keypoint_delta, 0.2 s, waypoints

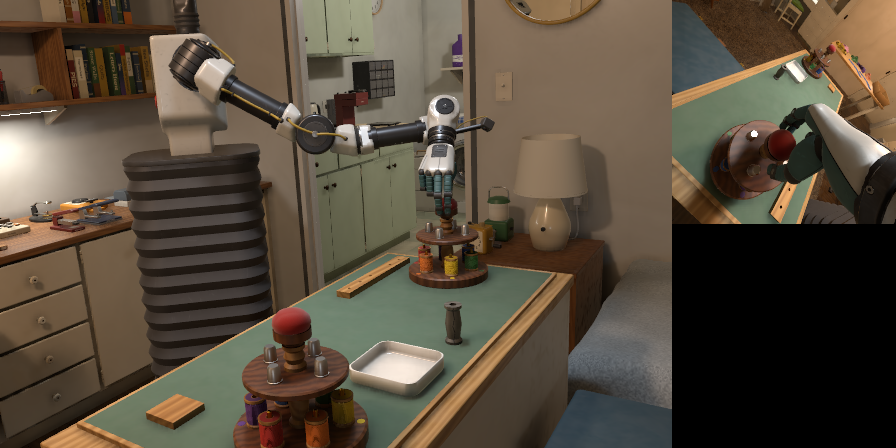R 226 304 1349, 0 100 0, -30 0 -95, 59, tips 15 10 124, 24 84 125, 6 84 125, -10 41 63, -22 40 57. Base. Camera 479, -2 24 97, 100 7 0

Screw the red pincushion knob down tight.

R500501499470499500529499502t500500500m499500500r500500502l500500502 B500500500
